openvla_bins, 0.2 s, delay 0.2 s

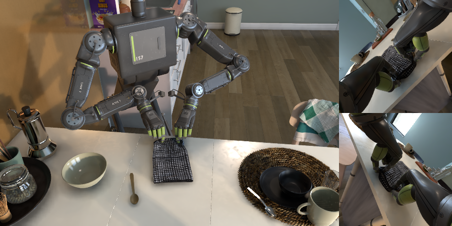R -40 118 1222, 17 91 37, 47 25 -84, 0, tips 16 42 121, 17 56 123, 7 44 64, -10 41 57, -21 41 52. L 45 115 1215, -5 91 40, 39 -35 85, 2, tips 15 -34 125, 16 -59 126, 6 -43 74, -10 -41 66, -22 -39 59. Camera 814, -4 -82 -58

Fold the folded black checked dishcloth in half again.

128 128 128 128 128 128 0 128 129 128 128 128 128 128 128 128 128 128 128 128 128 128 128 128 128 128 128 128 2 128 125 126 129 132 126 128 128 127 128 128 128 128 128 128
